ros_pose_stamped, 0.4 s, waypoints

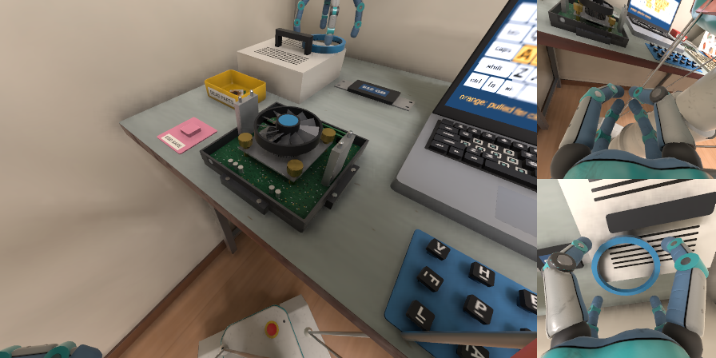R 603 -343 944, 0 1 -100, 89 -45 0, 111, tips 0 -63 123, 63 0 123, 0 62 123, -63 0 123. L 170 99 872, 19 -95 -26, -33 -31 89, 13, tips 0 14 123, 13 0 124, 0 -13 124, -13 0 123. Base. Head -21 50. Camera 148 -28 1066, 60 -23 -77, -36 -93 0
right_pose: {position: {x: 0.6029, y: -0.3435, z: 0.9441}, orientation: {x: -0.852, y: -0.524, z: -0.002, w: 0.002}}
right_gripper: {position: 0.1114}
right_thumb: {thumb_x: 0.0000, thumb_y: -0.0627, thumb_z: 0.1231}
right_index: {index_x: 0.0629, index_y: 0.0000, index_z: 0.1234}
right_middle: {middle_x: 0.0000, middle_y: 0.0621, middle_z: 0.1235}
right_ring: {ring_x: -0.0627, ring_y: 0.0000, ring_z: 0.1235}
left_pose: {position: {x: 0.1697, y: 0.0994, z: 0.8724}, orientation: {x: 0.791, y: -0.079, z: 0.176, w: 0.580}}
left_gripper: {position: 0.0134}
left_thumb: {thumb_x: 0.0000, thumb_y: 0.0135, thumb_z: 0.1232}
left_index: {index_x: 0.0135, index_y: 0.0000, index_z: 0.1235}
left_middle: {middle_x: 0.0000, middle_y: -0.0133, middle_z: 0.1237}
left_ring: {ring_x: -0.0134, ring_y: 0.0000, ring_z: 0.1232}
base: {forward: 0.0000, left: 0.0000, turn_left: 0.000}
head: {pan: -0.372, tilt: 0.873}

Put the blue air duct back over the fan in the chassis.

right_pose: {position: {x: 0.6025, y: -0.3426, z: 0.9265}, orientation: {x: -0.869, y: -0.494, z: -0.003, w: 0.002}}
right_gripper: {position: 0.1121}
right_thumb: {thumb_x: 0.0000, thumb_y: -0.0628, thumb_z: 0.1230}
right_index: {index_x: 0.0633, index_y: 0.0000, index_z: 0.1232}
right_middle: {middle_x: 0.0000, middle_y: 0.0630, middle_z: 0.1233}
right_ring: {ring_x: -0.0631, ring_y: 0.0000, ring_z: 0.1234}
left_pose: {position: {x: 0.1696, y: 0.0994, z: 0.8724}, orientation: {x: 0.791, y: -0.079, z: 0.176, w: 0.580}}
left_gripper: {position: 0.0132}
left_thumb: {thumb_x: 0.0000, thumb_y: 0.0136, thumb_z: 0.1232}
left_index: {index_x: 0.0136, index_y: 0.0000, index_z: 0.1235}
left_middle: {middle_x: 0.0000, middle_y: -0.0134, middle_z: 0.1237}
left_ring: {ring_x: -0.0135, ring_y: 0.0000, ring_z: 0.1232}
